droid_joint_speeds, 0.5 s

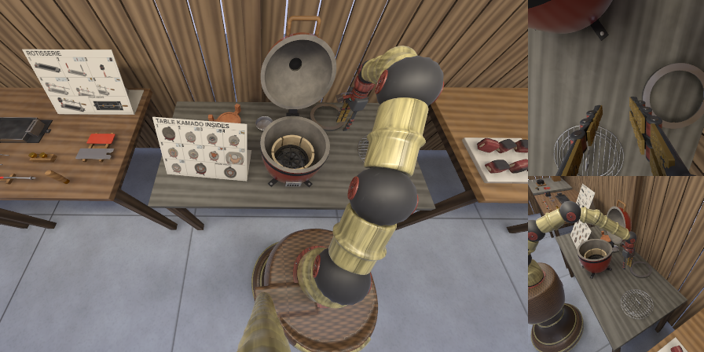R joints 21 39 18 69 0 54 62, 697 -254 166, -1 1 -100, 99 12 -1, 48. Torso joints 189. Base. Camera 42 184 940, 45 -3 -89, -6 -100 0

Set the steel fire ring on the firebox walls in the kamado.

[-0.03, 0.67, -0.21, -0.66, 0.01, 0.19, -0.04, 0.63, 0.000, 0.000, 0.000, 0.000]
